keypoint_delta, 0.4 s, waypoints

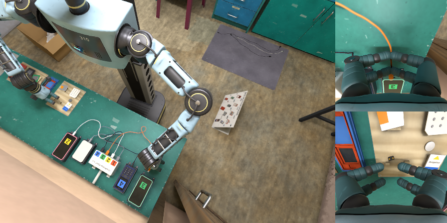R -688 942 404, 0 100 0, 89 0 -46, 23, tips 19 -20 109, 19 19 109, -19 20 109, -19 -19 109. L -80 936 43, 1 100 -3, 90 -2 -44, 0, tips 19 5 109, 19 -7 109, -19 -5 109, -19 6 109. Base. Camera 1774, -1 95 32, 100 1 0

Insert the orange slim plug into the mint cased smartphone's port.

R500500500504500498496500502t500500500i500500500m500500500r500499500 L504522477505501516505500517t500488489i500517484m500516485r500484485
